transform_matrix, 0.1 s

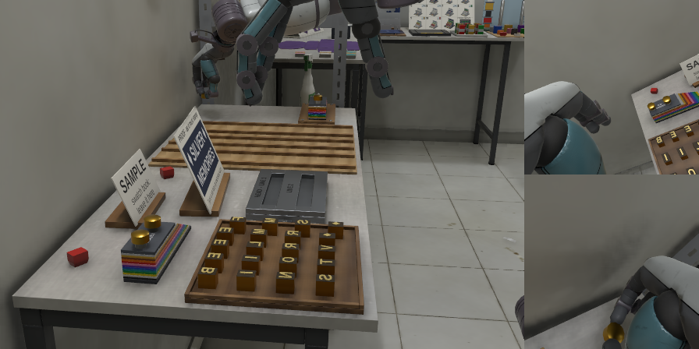R 946 -483 61, 1 1 -100, 59 -81 0, 10, tips 24 36 133, 27 77 136, 9 55 81. L 580 468 291, 0 0 -100, -98 -20 0, 119, tips 22 14 152, 30 -130 154, 6 -130 154. Base. Camera 545 1114 415, 14 -93 -34, -99 -15 0
right matrix: 0.809 0.588 0.014 0.946 0.588 -0.809 0.005 -0.483 0.014 0.004 -1.000 0.061; gripper: 0.010; thumb: 0.024 0.036 0.133; index: 0.027 0.077 0.136; middle: 0.009 0.055 0.081
left matrix: 0.198 -0.980 -0.003 0.580 -0.980 -0.198 -0.004 0.468 0.003 0.004 -1.000 0.291; gripper: 0.119; thumb: 0.022 0.014 0.152; index: 0.030 -0.130 0.154; middle: 0.006 -0.130 0.154
base: 0.000 0.000 0.000

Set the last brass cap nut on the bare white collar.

right matrix: 0.793 0.609 0.014 0.925 0.609 -0.793 0.006 -0.487 0.014 0.004 -1.000 0.096; gripper: 0.000; thumb: 0.024 0.039 0.132; index: 0.027 0.073 0.134
left matrix: 0.199 -0.980 -0.001 0.580 -0.980 -0.199 -0.004 0.468 0.003 0.002 -1.000 0.291
